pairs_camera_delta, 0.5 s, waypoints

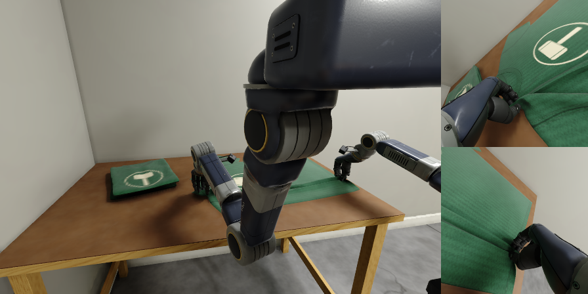R 542 140 945, 2 95 31, -16 -30 94, 0, tips 16 43 122, 20 58 125, 4 57 125, -12 53 122, -27 55 109. L -56 180 854, 2 95 31, 16 30 -94, 0, tips 17 -42 122, 22 -57 125, 4 -56 125, -13 -52 122, -28 -53 110. Base. Camera 1275, -2 -95 -30

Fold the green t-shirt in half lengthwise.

R: position x=-2 y=-46 z=+0 rotation rx=-0.5 ry=+0.0 rz=-0.1 grip=+1 thumb thumb_x=+3 thumb_y=+25 thumb_z=-13 index index_x=+0 index_y=-17 index_z=-7 middle middle_x=+0 middle_y=-9 middle_z=-4 ring ring_x=+0 ring_y=+0 ring_z=+0 little little_x=+0 little_y=-1 little_z=+0 | L: position x=-5 y=-46 z=-2 rotation rx=-0.3 ry=+0.1 rz=-0.3 thumb thumb_x=+2 thumb_y=-25 thumb_z=-12 index index_x=-2 index_y=+18 index_z=-7 middle middle_x=+1 middle_y=+9 middle_z=-4 ring ring_x=+0 ring_y=+2 ring_z=+0 little little_x=+0 little_y=+1 little_z=+0 | base forward=+0 left=+0 turn_left=+0.0
